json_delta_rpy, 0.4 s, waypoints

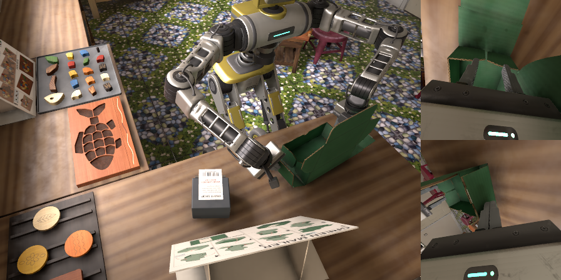R 485 -253 101, -5 60 -80, 5 -79 -61, 0. L 475 61 84, 7 0 -100, 100 6 7, 49. Base. Camera 853 -690 867, -57 30 -77, 46 89 0

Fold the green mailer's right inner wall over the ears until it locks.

{"right": {"position": {"x": 0.6, "y": 3.9, "z": 2.4}, "rotation": {"roll": -0.1, "pitch": -0.1, "yaw": 0.0}, "grip": 0.05}, "left": {"position": {"x": -2.4, "y": 0.8, "z": -14.8}, "rotation": {"roll": 0.1, "pitch": 0.8, "yaw": 0.0}}, "base": {"forward": 0.0, "left": -0.1, "turn_left": 0.0}}
